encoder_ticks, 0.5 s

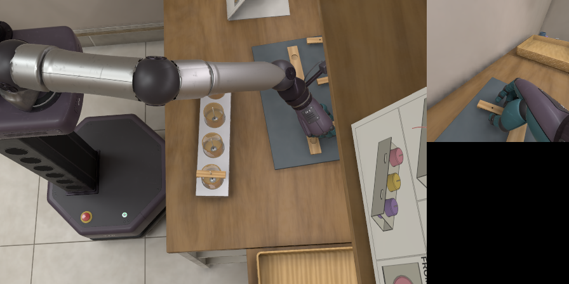R joints 16 80 35 56 75 -45 -35, 811 -77 827, 49 15 -86, 28 -96 0, 15, tips 15 26 125, 15 68 125, 6 43 74, -10 40 66, -21 39 59. Torso joints 726. Base. Camera 557 -516 2010, -6 33 -94, 100 -5 -8
2231,2963,2444,2681,2904,1536,1650,15,15,26,125,15,68,125,6,43,74,-10,40,66,-21,39,59,726,0,0,2048

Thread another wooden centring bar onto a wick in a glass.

2226,2974,2443,2667,2903,1539,1649,7,15,32,125,15,63,125,6,43,75,-10,40,66,-21,39,59,726,0,0,2048
